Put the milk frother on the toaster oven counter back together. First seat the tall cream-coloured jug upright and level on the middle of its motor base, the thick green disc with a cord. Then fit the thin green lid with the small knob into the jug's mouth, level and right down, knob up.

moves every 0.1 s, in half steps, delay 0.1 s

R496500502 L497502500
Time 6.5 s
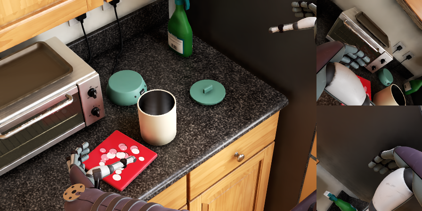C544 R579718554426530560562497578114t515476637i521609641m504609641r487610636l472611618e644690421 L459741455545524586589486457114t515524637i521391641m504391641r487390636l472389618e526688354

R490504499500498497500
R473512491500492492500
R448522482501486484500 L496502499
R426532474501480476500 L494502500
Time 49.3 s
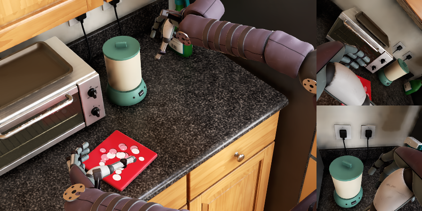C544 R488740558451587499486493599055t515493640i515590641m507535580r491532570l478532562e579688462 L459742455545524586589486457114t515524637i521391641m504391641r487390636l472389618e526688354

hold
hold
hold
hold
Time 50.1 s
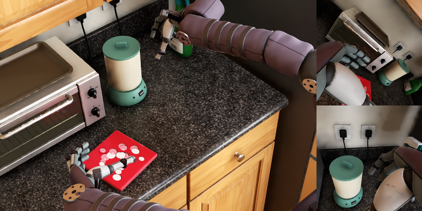C544 R488740558451587499486493599055t515493640i515590641m507535580r491532570l478532562e579688462 L459742455545524586589486457114t515524637i521391641m504391641r487390636l472389618e526688354

hold
hold
hold
hold
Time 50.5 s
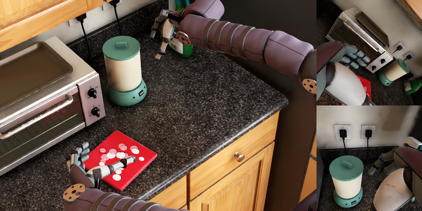C544 R488740558451587499486493599055t515493640i515590641m507535580r491532570l478532562e579688462 L459742455545524586589486457114t515524637i521391641m504391641r487390636l472389618e526688354

done
